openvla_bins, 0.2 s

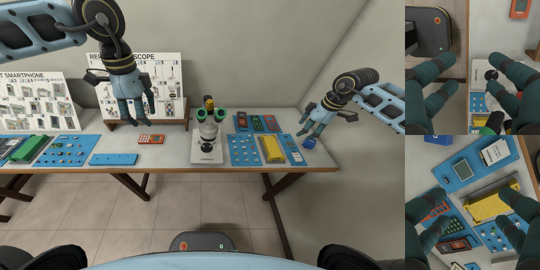R 425 -24 558, 3 55 84, -49 74 -47, 55, tips 19 -36 131, 19 36 131, -19 36 131, -19 -36 131. L -170 -55 390, 0 64 77, -2 -77 64, 34, tips 19 25 131, 19 -25 131, -19 -25 131, -19 25 131. Base. Head 0 50. Camera 1370, 0 -64 -77

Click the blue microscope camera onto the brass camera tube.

160 133 145 119 133 140 127 128 128 128 128 128 128 128 128 128 128 128 128 128 128 128 128 128 128 76 128 128 128 128 128 128 128 128 128 128 128 128 128 128 128 128 128
